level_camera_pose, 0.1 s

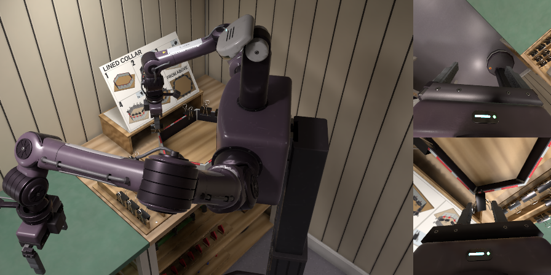R -204 1131 1365, -2 100 6, 15 6 -99, 44. L -356 846 572, 0 100 0, 17 0 99, 110. Base. Camera 1313, 0 67 75, 100 0 0
R449783591498600506515506401044 L411711393500600500517500599110 B500500500

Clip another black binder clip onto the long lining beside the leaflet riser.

R460783602493598516541517411023
